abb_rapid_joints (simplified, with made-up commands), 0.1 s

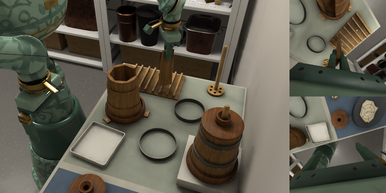R joints 68 62 -110 117 -141 72 -135, 300 -291 253, -1 0 -100, 0 -100 0, 110. L joints 46 22 -67 65 79 -94 102, 465 186 192, -3 4 -100, -57 82 5, 11. Torso joints 635. Base. Camera 713 -644 796, -28 67 -69, 93 38 0
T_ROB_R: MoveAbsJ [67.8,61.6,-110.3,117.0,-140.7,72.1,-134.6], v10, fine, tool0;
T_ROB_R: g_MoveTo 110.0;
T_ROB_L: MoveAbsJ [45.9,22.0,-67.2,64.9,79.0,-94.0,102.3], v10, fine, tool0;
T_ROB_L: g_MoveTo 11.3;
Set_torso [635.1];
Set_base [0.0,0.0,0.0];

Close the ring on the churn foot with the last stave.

T_ROB_L: MoveAbsJ [45.8,20.9,-69.4,67.5,77.9,-94.4,88.9], v150, fine, tool0;
T_ROB_L: g_MoveTo 0.3;
Set_base [0.1,0.0,0.0];
